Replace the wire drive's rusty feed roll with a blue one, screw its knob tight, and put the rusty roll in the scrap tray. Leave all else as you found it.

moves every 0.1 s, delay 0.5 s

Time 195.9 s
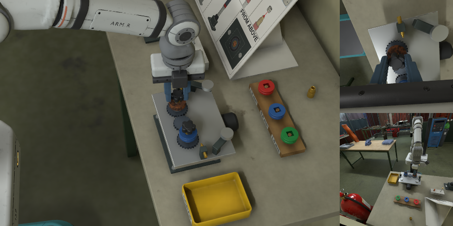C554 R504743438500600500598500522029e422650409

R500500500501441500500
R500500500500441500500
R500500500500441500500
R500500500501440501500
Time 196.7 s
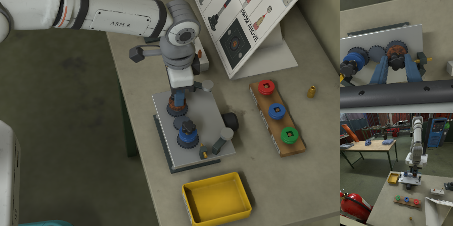C554 R504743438500600500462500593029e422650409

R500500500500441500500
R500500500500441500500
R500500500500440500500
R500500500500440500500
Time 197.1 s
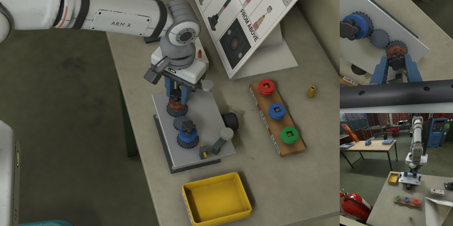C554 R505743438500600500407500535029e422650409

R500500500500441500500
R500500500500441500500
R500500500500441500500
R500500500500444501510
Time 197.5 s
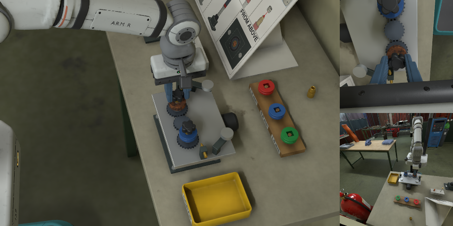C554 R505743438500600500406500466029e422650409

R500500500500463501500
hold
hold
hold
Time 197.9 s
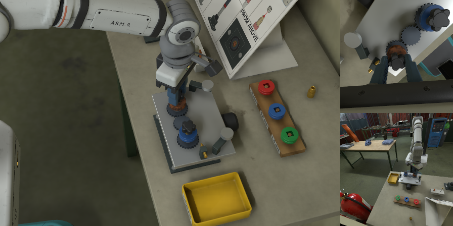C554 R504743439500600500461500408029e422650409

hold
R500499500500523500500
R500499500500545500500
R500500500500558499500
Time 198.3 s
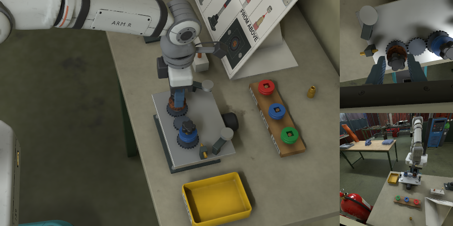C554 R504743439500600500514500401039e422651410

R500500500500559500500
R499500500500560500500
R500500499500560500500
R500500499499559500500
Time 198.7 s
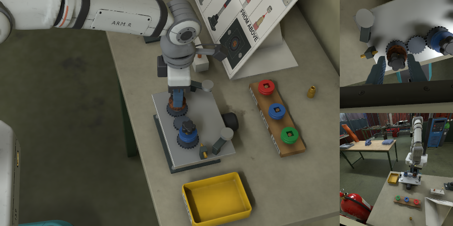C554 R504743439499600500494500400039e422651410

R500499500499559500500
R500500500500559500500
R500500500500560500500
R500500499500560500500
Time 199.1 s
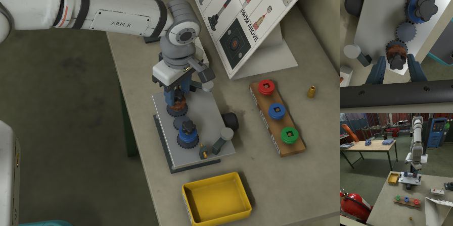C554 R504743439500600501423500436039e422650409

R500500500500559501500
R499500500500559500500
R500499500500560500500
R500499500500560500500
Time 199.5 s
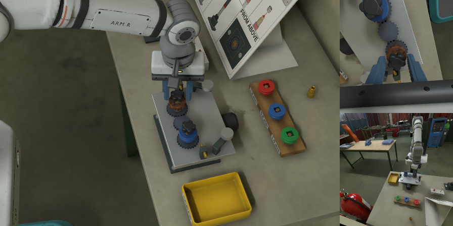C554 R504743438500600500401500512039e422650409

R500500500500559500500
R500500500500559500500
R500500500500559500500
R500500500500560500500
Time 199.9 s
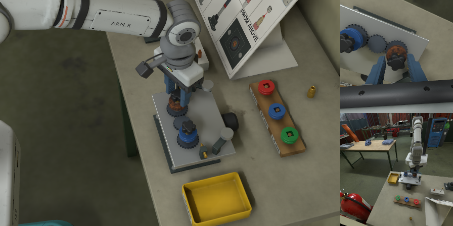C554 R504743438500600500442500581039e422650409

R500500499500560500500
R499499500500559500500
R499499500500559500500
R500500500500559500500
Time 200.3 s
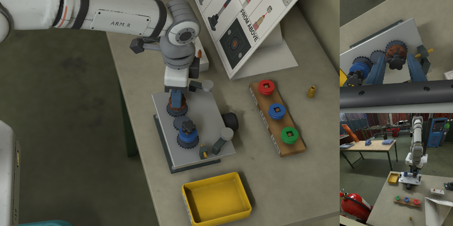C554 R504743438500600500520500598039e422650409

R500500500500560500500
R500500500500560500500
R500500500500559500500
R500500500500559500500
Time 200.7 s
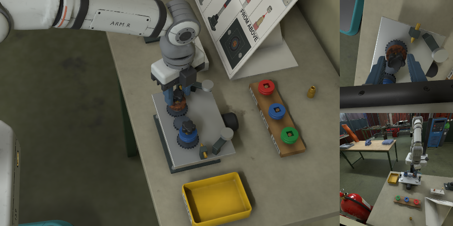C554 R504743438500600500585500552039e422650409

R500500499500556500481
R500499499500537500500
hold
hold
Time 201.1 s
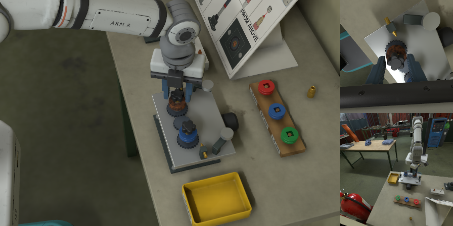C554 R504743438500600500593500463039e422650409

R500500500500496500500
R501499500500477500500
R501499501500456500500
R501499501500444500500
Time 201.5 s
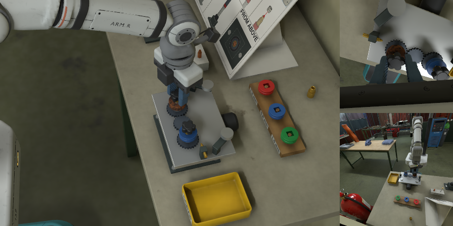C554 R504743438500600500562500421030e422650409

R500499501500441500500
R500499501501440500500
R500499501501440500500
R500499501500440500500
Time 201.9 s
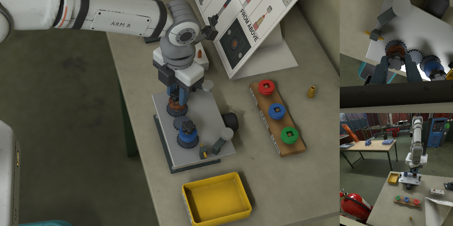C554 R504743438500600500582500442029e422650409

R500499501500440500500
R499499501501440500500
R499499501501441500500
R499499501500441500500
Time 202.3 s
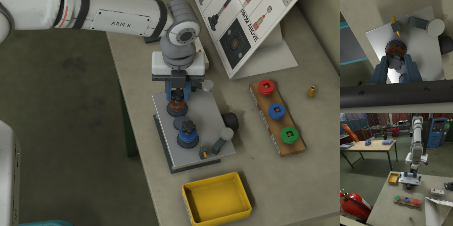C554 R505743438500600500598500520029e422650409

R499499500501441500500
R499499500501440500500
R499499500500440500500
R499499500500440500500
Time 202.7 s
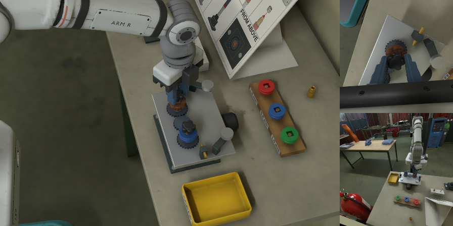C554 R505743438500600500560500580029e422650409

R499499500500441500500
R499499499500441500500
R499499499500441500500
R499499499500440500500
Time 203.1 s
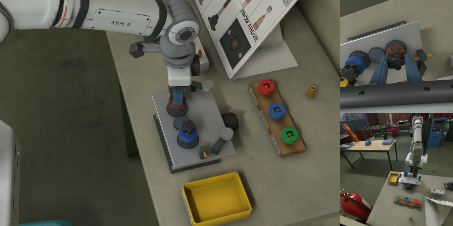C554 R504743439500600500483500598029e422650409

R499499499500440500500
R499499499500440500500
R500499499500441500500
R500499499500441500500
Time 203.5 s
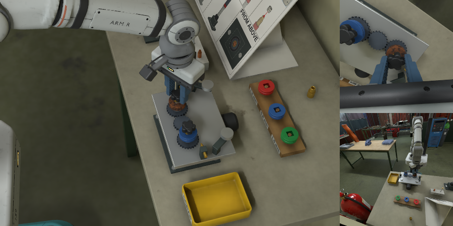C554 R504742439500600500411500546029e421650409

R500499499500441500500
R500499499500440500500
R501499499500440500500
R501499499500440500500
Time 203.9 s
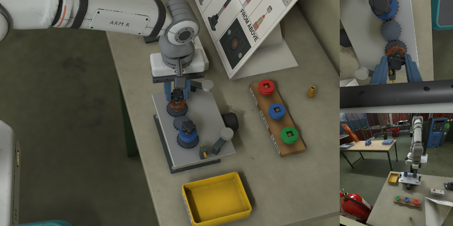C554 R504742438500600500403500475029e421650409

R501499500500444500510
R501499500500463500509
hold
hold
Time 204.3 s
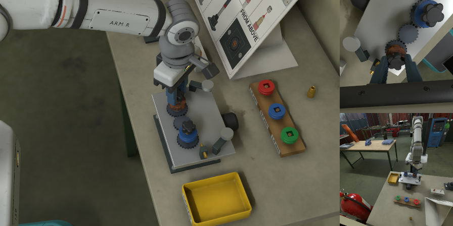C554 R504742438500600500452500412029e421650409

hold
hold
R500500500500523500500
R500500500500546500500
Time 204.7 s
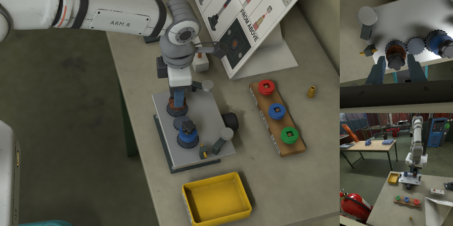C554 R504742438500600500514500401038e421650409

R499500500500559500500
R499500500500560500500
R500500500500560500500
R500500500500560500500
R500500500500561500500
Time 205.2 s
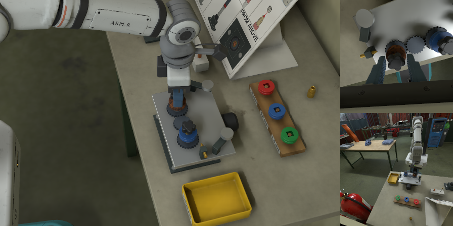C554 R504742438500600500494500400038e422650409

R499500500500561500500
R500500500500560501500
R500500500500560501500
R500500500500560500500
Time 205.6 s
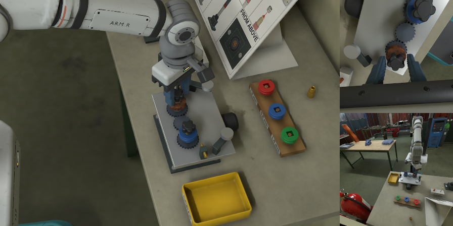C554 R504742438500600500423500437038e421650409

R499499500500560500500
R499499500500560500500
R500500500500560501500
R500500500500560501500
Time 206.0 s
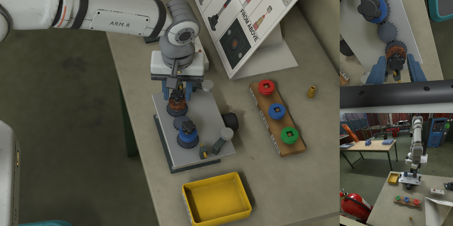C554 R504742438500600500401500515038e421650409

R500500500500560500500
R500500500499561500500
R500500501499561500500
R500500501500560500500
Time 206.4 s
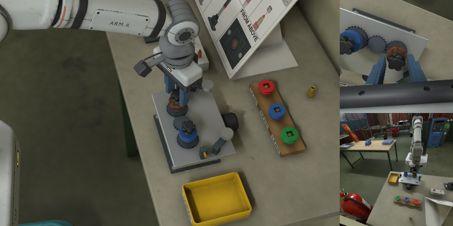C554 R504742438500600500453500588038e421650409

R500500500500560500500
R499499499500560500500
R500500500500560500500
R500500500500560500500
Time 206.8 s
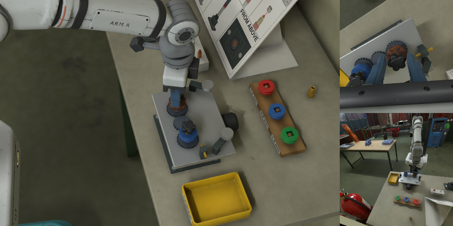C554 R504742438500600500535500594038e422650409

R500500500500560500500
R500500500500560500500
R500500500500560500500
R500500500500561500500
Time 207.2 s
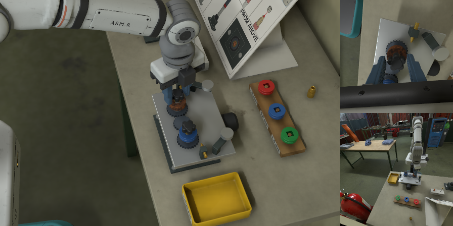C554 R504742438500600500592500538038e421650409

R500500500500557500500
R499500500500537500500
R499499500500515500500
hold
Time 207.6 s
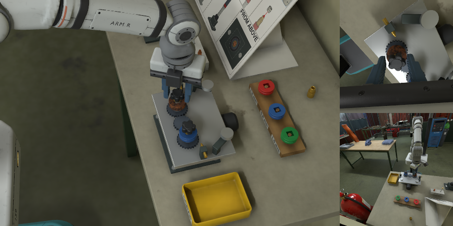C554 R504743438500600500590500457038e422650409

R500500500500500500482
R500500500
hold
hold
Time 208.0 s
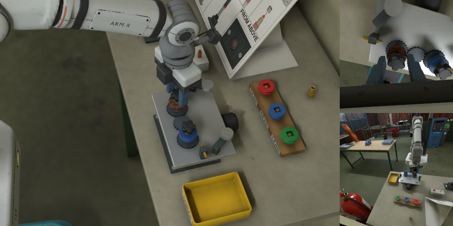C554 R504743438500600501556501417038e422650409

hold
hold
R500500500500496500500
R500500500500477500500
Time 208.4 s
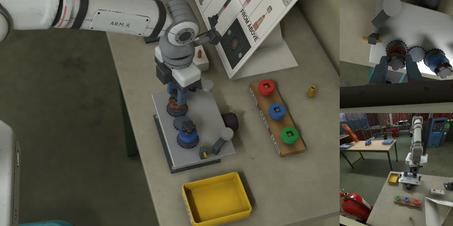C554 R504743438500600501555501417030e421650409

R500499500500456500500
R500499500500443500500
R500499500500440500500
R500499500500439500500
R500499500500439500500
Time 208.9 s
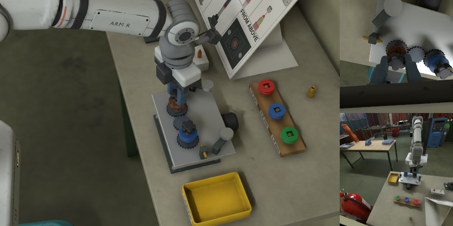C554 R504743438500600501559500419029e421650409

R500499500501440500500
R500499500501440500500
R500499500501440500500
R500499500501440500500
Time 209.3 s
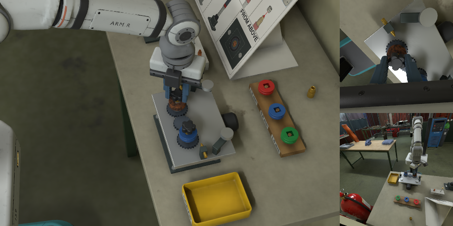C554 R504742438500600500599500483029e422650409

R499499500501440500500
R499499500501439500500
R499499500501439500500
R499499500501440500500
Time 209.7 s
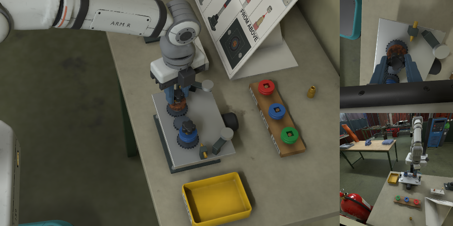C554 R504742438500600500572500569029e422650409

R499499500501440500500
R499499500501440500500
R499499500501440500500
R499499500501440501500
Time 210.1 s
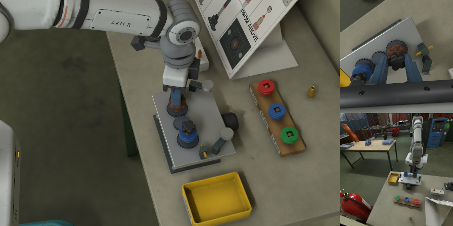C554 R505742438500600500507500600029e422650409

R499499500501440501500
R499499500501439501500
R499499500500439501500
R500499500500440500500
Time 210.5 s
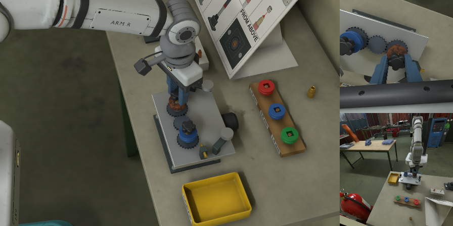C554 R505742438501600500431501573029e422650409

R500499500500440500500
R500499500500440501500
R500499500500440500500
R500499500500440500500
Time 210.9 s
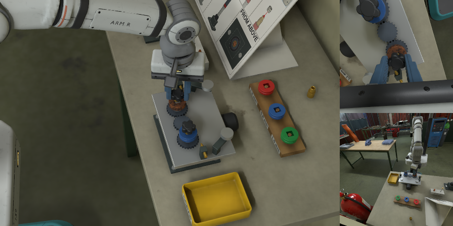C554 R505742439500600500400500498029e422650409

R500499500500439500500
R500499500500443500510
R500499500500463500509
R500499500500484500500
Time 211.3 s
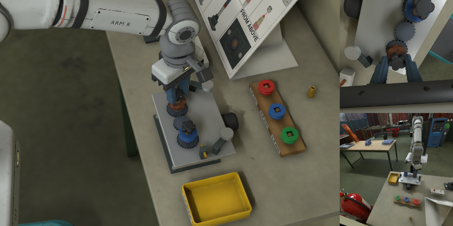C554 R504742439500600500434500425029e422650409

hold
hold
hold
R500500500500523500500
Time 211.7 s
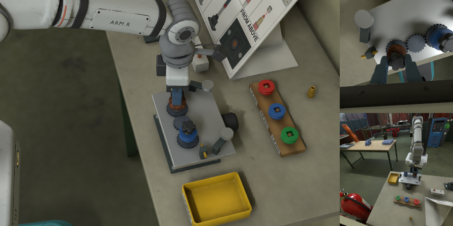C554 R504742439500600500507500400032e421650409

R500500500500546500500
R500500500500559500500
R500500500500559500500
R500500500500559500500
R500500500500559500500
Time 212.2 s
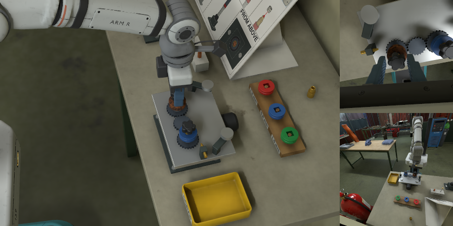C554 R504742439500600500512500401038e421650409

R500500499500559500500
R500500499500559500500
R500500500500560501500
R500500500500560501500
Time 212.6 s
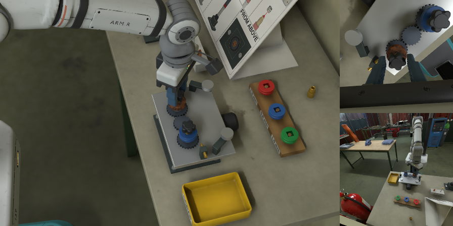C554 R504742439500600500447500415038e421650409

R500500500499559500500
R500500500499559500500
R500499500500559500500
R500500500500559500500
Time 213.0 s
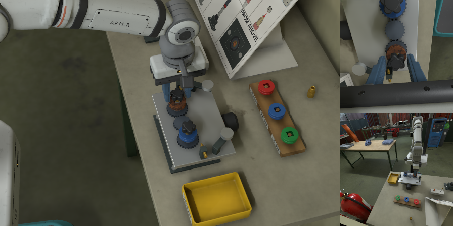C554 R504742438500600500402501481038e421650409

R500500500500559500500
R500500500500559500500
R500500500500559500500
R500499500500559500500
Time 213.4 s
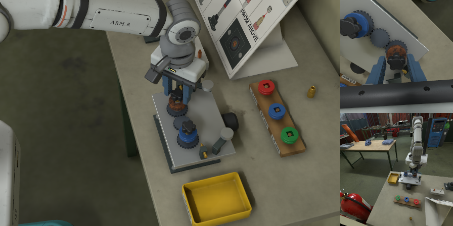C554 R504742438500600500419500559038e422650409

R500499500500560500500
R500500500500560500500
R500500499500559500500
R500500500500555500482
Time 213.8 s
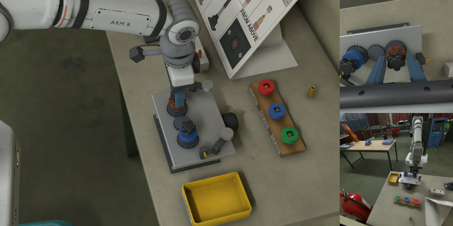C554 R505742438500600500498500600038e422650409

R500499500500536500500
R500500500500516500500
hold
hold
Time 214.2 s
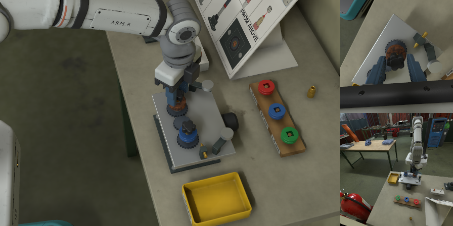C554 R505742438500600500572500569038e422650409

hold
R500500500500496500500
R500500500500477500500
R499500500500456500500
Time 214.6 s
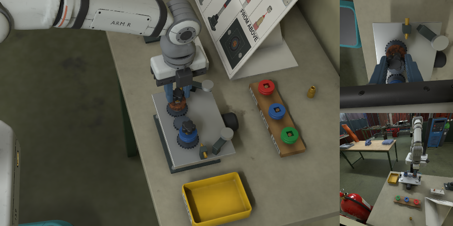C554 R505742438500600500594500533030e422650409

R499500500500443500500
R499500500500441500500
R499500500501441500500
R499500500501441500500
